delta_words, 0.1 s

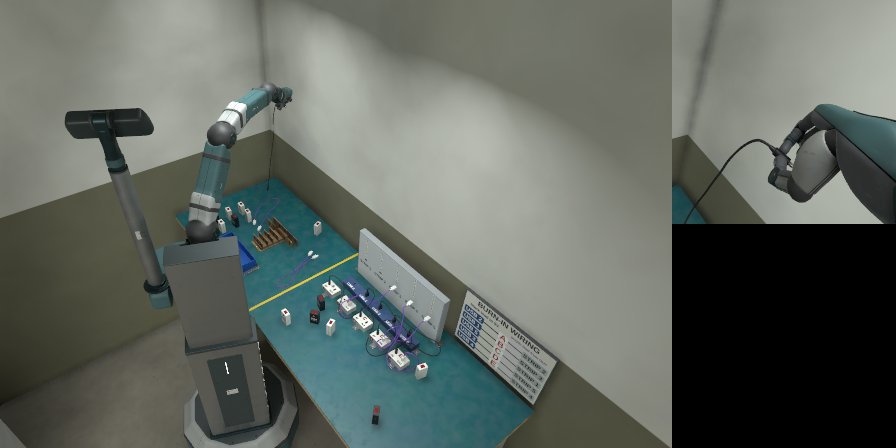R -220 977 1969, -6 91 41, 57 -30 76, 1, tips 18 33 107, 19 53 108, 6 45 62. Base. Camera 1617, 1 65 76, 100 -1 0

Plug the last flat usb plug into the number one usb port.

R right 18 up 1 near 7 tipaway 2 cw 6 tipleft 6 close 1t500504498i503489492 B500500500
